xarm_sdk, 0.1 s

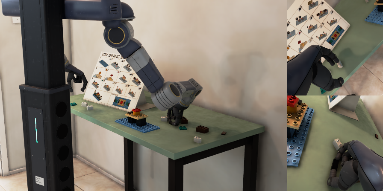R 467 -225 757, -14 11 -98, 61 79 0, 16, tips 17 25 106, 17 67 108, 6 43 68, -10 40 61, -21 40 55. L 381 289 886, 0 0 -100, -82 57 0, 41, tips 15 -18 124, 24 -75 126, 7 -75 126, -10 -40 66, -21 -39 60. Base. Camera -1294 -1235 1413, 81 54 -24, 55 -83 -1
right.set_servo_cartesian([467.5, -225.3, 757.3, 180.0, -10.0, 142.6])
right.set_gripper_position(138)
right.move_thumb(17.1, 24.7, 106.5)
right.move_index(17.4, 67.2, 108.0)
right.move_middle(6.4, 43.5, 68.1)
right.move_ring(-9.6, 40.0, 60.8)
right.move_little(-21.3, 39.8, 55.1)
left.set_servo_cartesian([381.3, 289.3, 886.3, 180.0, -0.1, -124.8])
left.set_gripper_position(364)
left.move_thumb(14.6, -18.4, 124.4)
left.move_index(23.6, -74.5, 125.6)
left.move_middle(6.7, -74.7, 125.7)
left.move_ring(-9.8, -40.0, 66.3)
left.move_little(-21.2, -38.9, 59.8)
base.move(0.0, 0.0, 0.0)

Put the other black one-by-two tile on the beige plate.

right.set_servo_cartesian([467.0, -225.3, 761.6, 180.0, -10.1, 142.6])
right.set_gripper_position(103)
right.move_thumb(16.8, 26.6, 105.7)
right.move_index(18.3, 63.0, 106.4)
right.move_middle(6.4, 44.5, 66.1)
right.move_ring(-9.6, 41.0, 59.8)
right.move_little(-21.3, 40.8, 53.1)
left.set_servo_cartesian([381.5, 289.5, 886.2, 180.0, -0.1, -124.8])
left.set_gripper_position(369)
left.move_thumb(14.6, -18.6, 124.4)
left.move_index(23.0, -75.0, 125.5)
left.move_middle(6.6, -75.1, 125.6)
left.move_ring(-9.8, -40.0, 66.0)
left.move_little(-21.4, -39.3, 59.5)
base.move(-0.1, 0.1, 0.0)
